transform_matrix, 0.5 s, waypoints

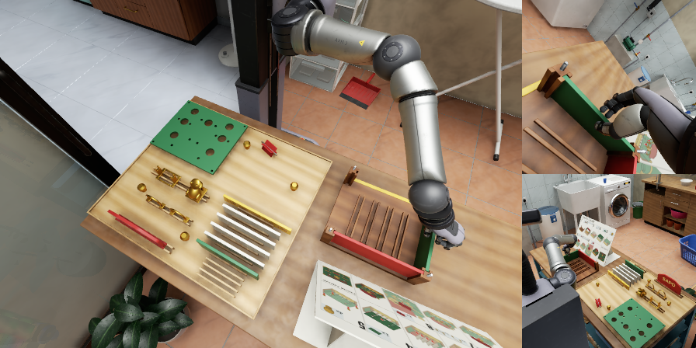R 602 -438 85, 2 0 -100, 100 -1 2, 16, tips 12 25 105, 20 53 106, 5 53 106, -9 34 55. Base. Camera 311 -789 748, -24 42 -88, 89 46 -3
matrix: 0.005 1.000 0.021 0.602 1.000 -0.005 -0.002 -0.438 -0.002 0.021 -1.000 0.085; gripper: 0.016; thumb: 0.012 0.025 0.105; index: 0.020 0.053 0.106; middle: 0.005 0.053 0.106; ring: -0.009 0.034 0.055
base: 0.000 0.000 0.000

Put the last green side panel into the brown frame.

matrix: 0.226 0.974 0.016 0.540 0.974 -0.226 -0.008 -0.477 -0.004 0.018 -1.000 0.144; thumb: 0.013 0.025 0.105; index: 0.020 0.054 0.106
